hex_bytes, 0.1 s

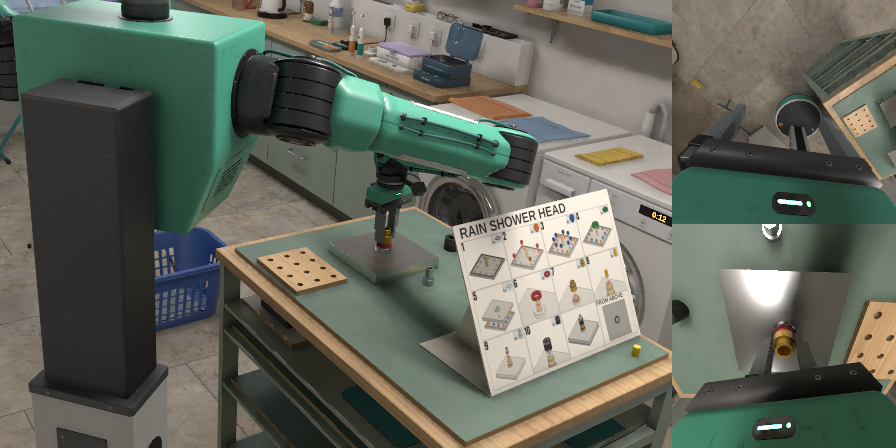R 167 758 1660, 0 100 0, -69 0 -73, 31. L -407 431 1857, 0 100 0, 96 0 -27, 110. Base. Camera 837, 3 41 91, 100 -7 0

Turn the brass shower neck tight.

800800800800800800C7A800800800800800800000800800800
